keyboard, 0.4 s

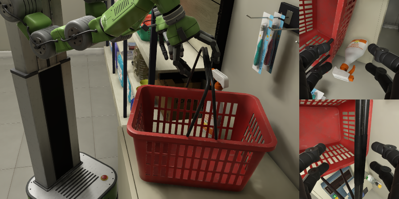R 167 334 769, 56 83 -6, 82 -56 -8, 72, tips 18 -44 147, 18 44 147, -18 44 147, -18 -44 147. L 107 400 993, 30 89 -34, -18 40 90, 59, tips 18 37 147, 18 -38 146, -18 -38 147, -18 37 147. Camera 1604, 2 52 86, 100 -5 0

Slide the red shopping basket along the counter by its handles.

R> a65 r21 w14
